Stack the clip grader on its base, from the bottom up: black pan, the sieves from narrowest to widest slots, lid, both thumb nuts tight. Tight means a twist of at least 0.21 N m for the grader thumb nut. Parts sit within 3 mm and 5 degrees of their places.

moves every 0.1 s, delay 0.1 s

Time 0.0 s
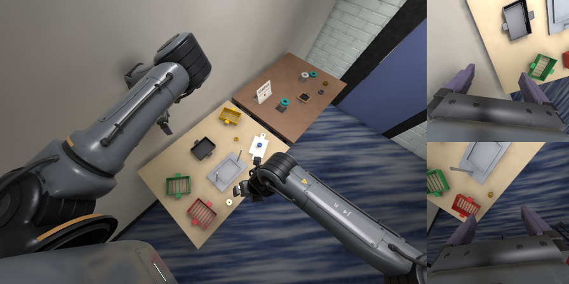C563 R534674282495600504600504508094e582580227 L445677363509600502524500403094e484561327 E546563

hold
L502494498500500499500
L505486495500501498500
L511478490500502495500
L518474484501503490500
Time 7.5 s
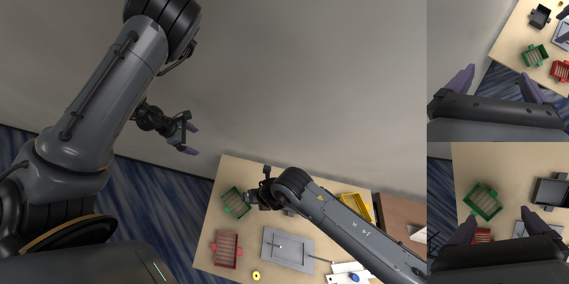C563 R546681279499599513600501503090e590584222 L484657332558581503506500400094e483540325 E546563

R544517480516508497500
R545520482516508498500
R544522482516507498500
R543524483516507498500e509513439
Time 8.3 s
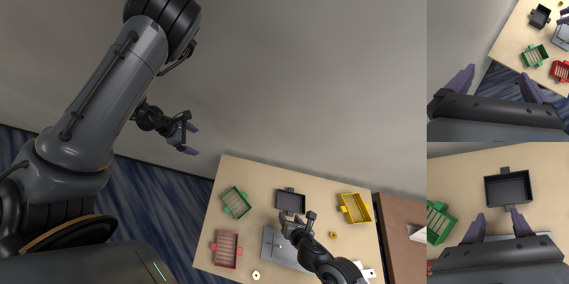C563 R582700263513583554598498479054e604595173 L484657332558581503506500400094e483540325 E546563

R516513496507502500500
R507507499
R502502500
hold
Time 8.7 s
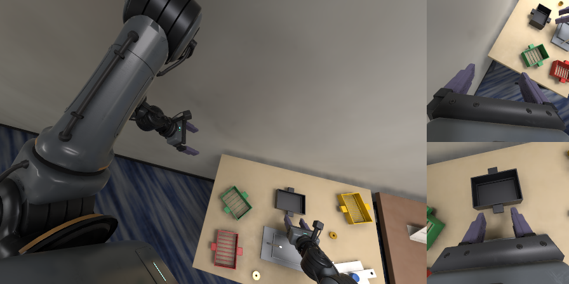C563 R588704261515578561597500476054e602599166 L484657332558581503506500400094e483540325 E546563

hold
R501509505
R502518508
R501522510
R502522510
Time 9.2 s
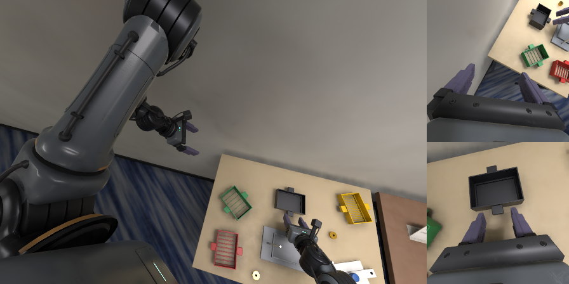C563 R589708263515578561597500476054e602601169 L484657332558581503506500400094e483540325 E546563

R502516508
R501510504500501500500
R501505502 L500500500
R500502500
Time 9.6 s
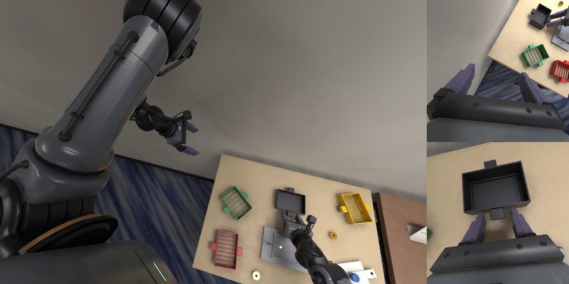C563 R590716266515578561597500476054e600606174 L484657332558581503506500400094e483540325 E546563

hold
R500500499500500500460
R500500500500500500460
R500500500500500500460
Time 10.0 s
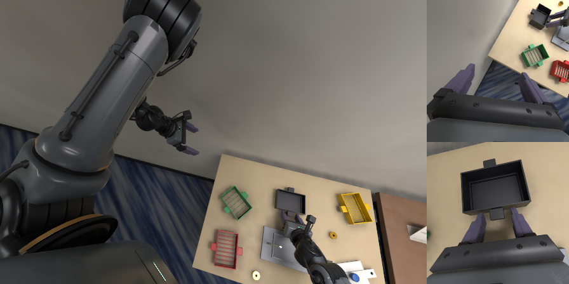C563 R590716266515578561597500475054e600607175 L484657332558581503506500400094e483540325 E546563

hold
hold
R500500500500500500460
R500500500500500500469
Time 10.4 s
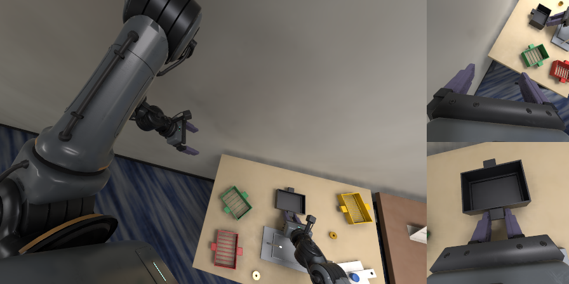C563 R590716266515578561597500475031e599607175 L484657332558581503506500400094e483540325 E546563

hold
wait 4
R499492494
R497483486
R496477475
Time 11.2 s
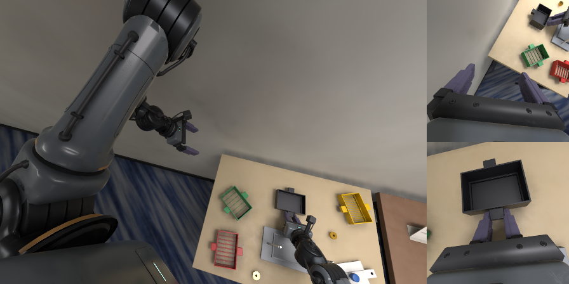C563 R589715265515578561597500475027e600606173 L484657332558581503506500400094e483540325 E546563

R494474467e506480467
R491474461e501482457
R491474459e495486450
R490477457501501500500
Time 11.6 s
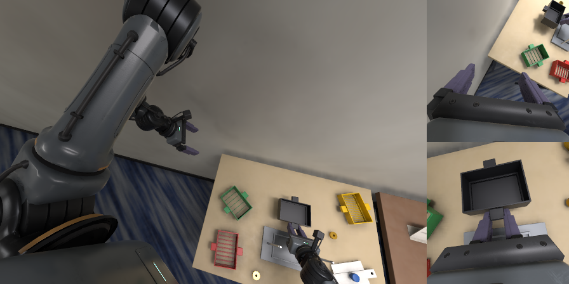C563 R587705254516578560597500475027e602597158 L484657332558581503506500400094e483539325 E546563

R490482456
R488491455
R488501455e483495462
R489511460500501500500
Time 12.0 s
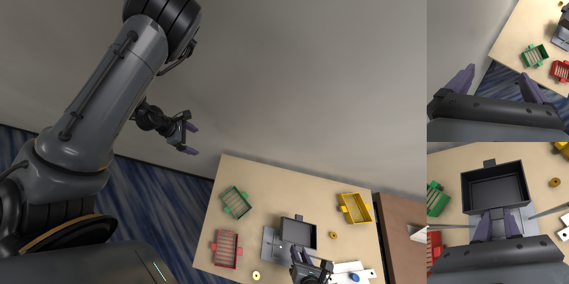C563 R582696232516578561597500474027e597591137 L484657332558581503506499400094e483539325 E546563

R492518469
R496519484e495509496
R499516495e497511501
R499509500
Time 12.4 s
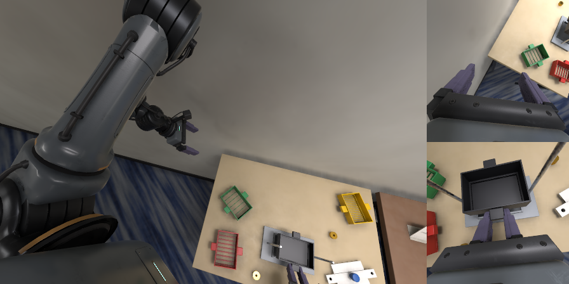C563 R578702218517578561596500474027e592593130 L484657332558581503506500400094e483539325 E546563

R500503501
hold
hold
R500504499
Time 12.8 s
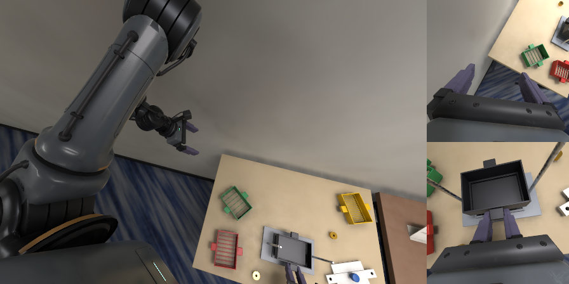C563 R578705218517578560596500474027e592595131 L484657332558581503506500400094e483539325 E546563

R500508499
R500508500
R500507500
R501506499
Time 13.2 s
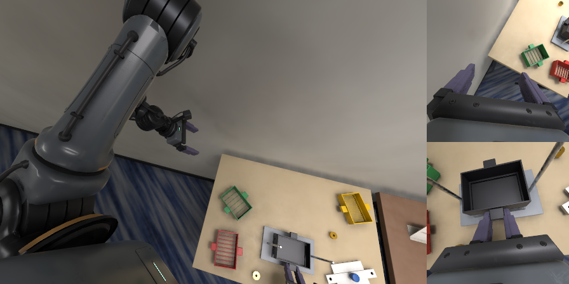C563 R578708218516578560596500474027e592597132 L484657332558581503506500400094e483539325 E546563

R500505500
R499504500
R500504500
R500504500
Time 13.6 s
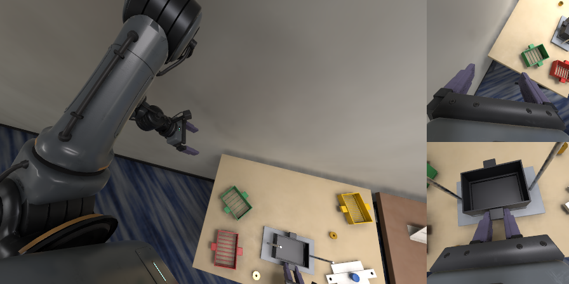C563 R578710218517578560596500474027e592598133 L484657332558581503506500400094e483539325 E546563

R500503500501500500500
hold
hold
R500500500500500500527
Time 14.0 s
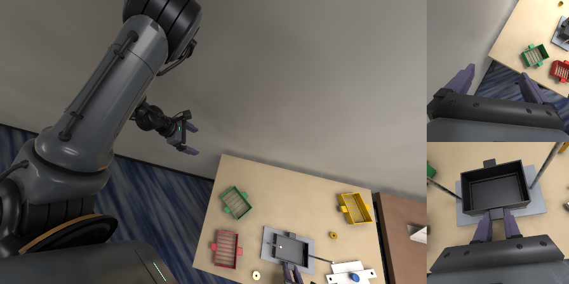C563 R578712218517578561596500473027e592599134 L484657332558581503506500400094e483539325 E546563

hold
hold
hold
hold
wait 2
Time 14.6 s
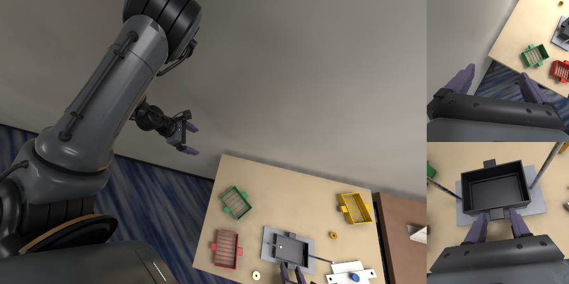C563 R578712218517578561596500474049e592599134 L484657332558581503506500400094e483539325 E546563

hold
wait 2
R499489497500502500500
R499477495500505500500
R500468503500510500500
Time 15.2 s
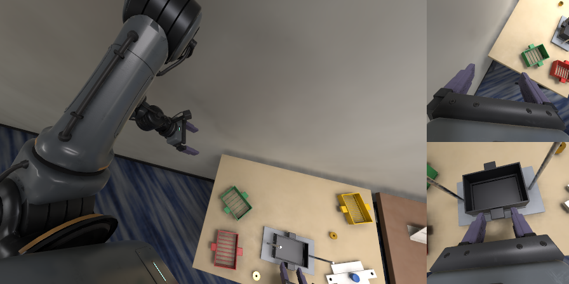C563 R577708217518578561596500471054e592598132 L484657332558581503506500400094e483539325 E546563

R503463515500514500500
R508466530501516500500
R513474540501516499500
R520482545500517499500e514510533
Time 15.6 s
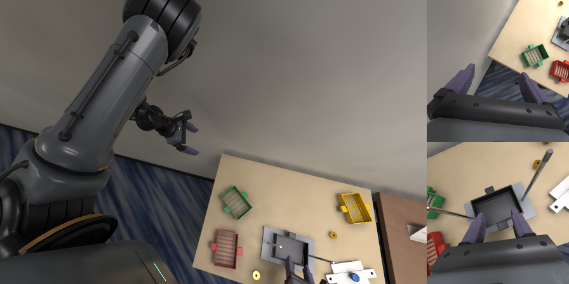C563 R580694226530577556588500452054e592595130 L484657332558581503506500400094e483539325 E546563

R526489544500517500500e514510538
R534494541501517500500e511510537
R537498537500517500500
R540500534500517499500
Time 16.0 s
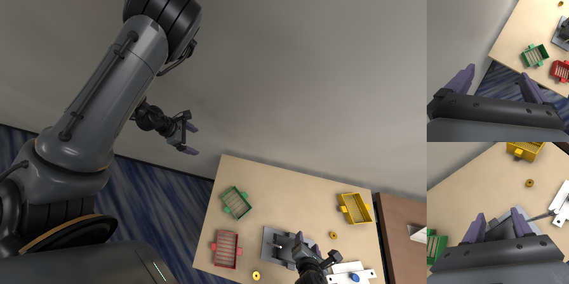C563 R593690244544577547572500431054e598599146 L484657332558581503506500400094e483539325 E546563

R542503531500517499500
R543506527500517500500
R545507525500517500500
R546509523500517500500
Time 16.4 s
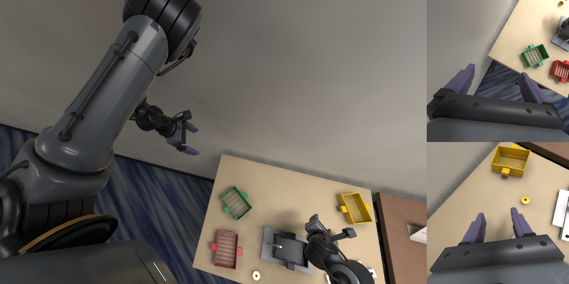C563 R612691258556576534552500414054e598607161 L484657332558581503506500400094e483539325 E546563

R546510522500517499500
R547512520500517499500
R546513518500517499500
R541515515500515499500
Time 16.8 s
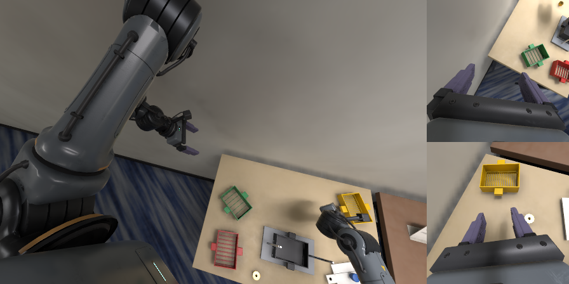C563 R633696267563576518527500404054e595614177 L484657332558581503506500400094e483539325 E546563

R534516512500513499500
R525515507500509499500
R515513503500505499500
R507508500
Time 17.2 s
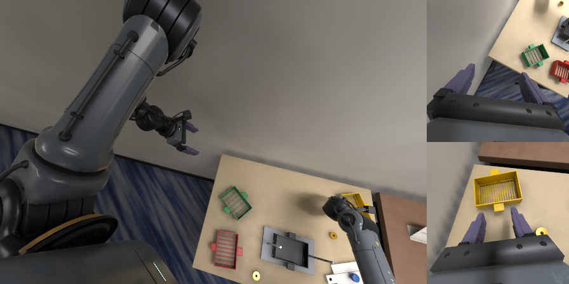C563 R646703271566575506510500401054e591618193 L484657332558581503506500400094e483539325 E546563

hold
hold
R505508500
R509518500
